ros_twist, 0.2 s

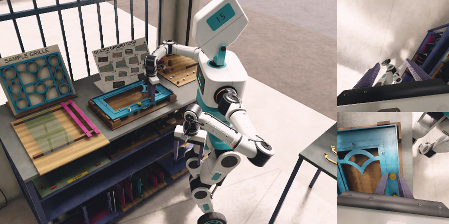R 395 -188 79, 0 0 -100, -36 93 0, 32. L 260 419 169, 0 0 -100, 94 -35 0, 95. Base. Camera 465 1294 1123, -10 -78 -61, -100 9 4

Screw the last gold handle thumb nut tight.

right_twist: {linear: {x: -0.002, y: 0.001, z: 0.000}, angular: {x: -0.01, y: 0.01, z: 2.02}}
right_gripper: {position: 0.018}
left_twist: {linear: {x: 0.000, y: 0.000, z: 0.000}, angular: {x: 0.00, y: 0.00, z: 0.00}}
left_gripper: {position: 0.095}
cmd_vel: {linear: {x: 0.000, y: 0.000}, angular: {z: 0.00}}
